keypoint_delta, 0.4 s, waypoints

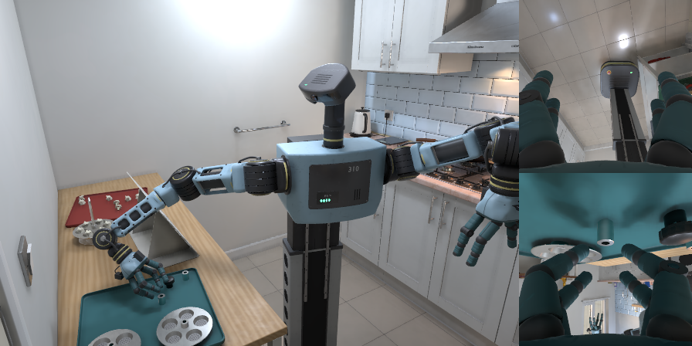R -338 694 926, 71 68 -19, 25 1 97, 34, tips 19 -25 131, 19 25 131, -19 25 131, -19 -25 131. L 472 403 632, 0 100 0, -98 0 -20, 112, tips 19 66 131, 19 -66 131, -19 -66 131, -19 66 131. Base. Camera 760, -1 33 94, 100 3 0

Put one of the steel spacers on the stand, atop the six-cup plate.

R516522495504500513497500488t500506499i500490498m500491498r500509498 L500500500 B500500500
